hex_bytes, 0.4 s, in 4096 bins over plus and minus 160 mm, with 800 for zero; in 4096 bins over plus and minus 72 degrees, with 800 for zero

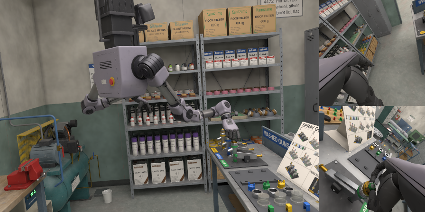R 411 444 1504, 0 100 2, 15 2 -99, 7, tips 12 31 108, 22 61 110, 5 45 62, -12 43 56, -28 41 51. L -141 301 1962, 0 100 0, -76 0 -65, 96, tips 15 12 123, 26 -105 124, 5 -106 125, -16 -106 122, -40 -102 103. Base. Camera 583, -1 13 99, 100 8 0

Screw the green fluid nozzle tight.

7F87E97EC8007FE7B5E6A7B674A84380D8A685A800800800800800800800800800800800800800800800000800800800800800800800800800800800800800800800800800800
